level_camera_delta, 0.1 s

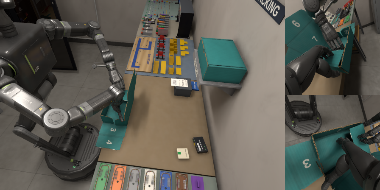R -125 850 630, 25 91 -32, -37 39 84, 96, tips 15 -36 106, 21 130 107, 4 131 108, -13 131 105, -30 124 85. L -157 810 808, 11 97 -20, -44 22 87, 65, tips 15 -10 126, 21 -87 126, 4 -94 125, -12 -90 122, -28 -92 108. Base. Camera 1733, 2 72 69, 100 -2 0

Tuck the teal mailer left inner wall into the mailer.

R499507500497500500500t500502502i500500501m501505499r500500500l500501499 L510503498501524502487t500492499i500507500m500505500r500504500l500504501 B500500500
